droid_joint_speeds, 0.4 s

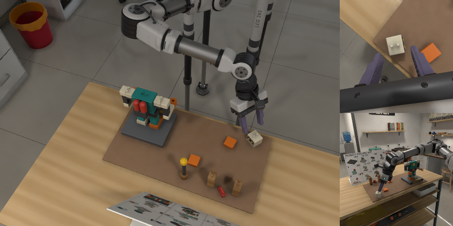R joints 34 101 -91 125 -98 64 43, 635 266 83, 24 33 -91, 80 -60 0, 52. Torso joints 640. Base. Camera 1264 283 1025, -51 -26 -82, -39 92 -5

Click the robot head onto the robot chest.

[-0.03, -0.02, -0.05, -0.02, -0.05, -0.02, 0.01, 0.52, 0.000, 0.000, 0.000, 0.000]
